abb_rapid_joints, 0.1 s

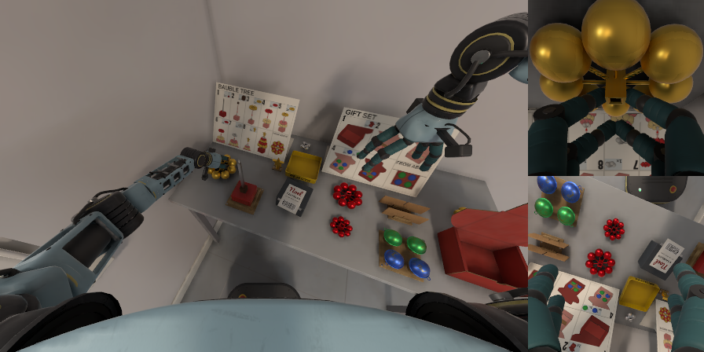R joints -11 127 18 118 -56 77 124, 394 -301 388, 0 0 -100, 0 100 0, 112, tips 19 -66 131, 19 66 131, -19 66 131, -19 -66 131. L joints 48 26 -63 50 57 -32 -90, 678 203 54, 60 -23 -77, 36 93 0, 13, tips 18 14 130, 19 -15 130, -19 -5 127, -19 5 127. Torso joints 769. Base. Head 0 54. Camera 127 -1 699, 58 0 -81, 0 -100 0
T_ROB_R: MoveAbsJ [-10.9,127.0,18.3,118.5,-55.5,77.1,124.1], vmax, fine, tool0;
T_ROB_R: g_MoveTo 111.7;
T_ROB_R: Set_thumb [18.6,-65.8,131.2];
T_ROB_R: Set_index [18.6,65.7,131.2];
T_ROB_R: Set_middle [-18.6,65.7,131.2];
T_ROB_R: Set_ring [-18.6,-65.7,131.2];
T_ROB_L: MoveAbsJ [48.2,25.6,-62.5,50.2,56.6,-31.5,-89.9], vmax, fine, tool0;
T_ROB_L: g_MoveTo 12.5;
T_ROB_L: Set_thumb [18.5,14.0,129.9];
T_ROB_L: Set_index [18.6,-14.7,130.3];
T_ROB_L: Set_middle [-18.6,-5.4,127.1];
T_ROB_L: Set_ring [-18.6,4.9,127.4];
Set_torso [769.2];
Set_base [0.0,0.0,0.0];
Set_head [0.0,54.3];

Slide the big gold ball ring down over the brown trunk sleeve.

T_ROB_R: MoveAbsJ [-10.8,127.0,18.3,118.5,-55.5,77.1,124.2], vmax, fine, tool0;
T_ROB_L: MoveAbsJ [48.8,28.3,-62.2,56.0,54.3,-34.9,-85.9], vmax, fine, tool0;
T_ROB_L: g_MoveTo 0.0;
T_ROB_L: Set_thumb [18.5,-3.9,121.8];
T_ROB_L: Set_index [18.6,12.3,116.3];
T_ROB_L: Set_middle [-18.6,11.7,117.1];
T_ROB_L: Set_ring [-18.6,-11.1,117.4];
Set_base [0.0,0.2,0.0];
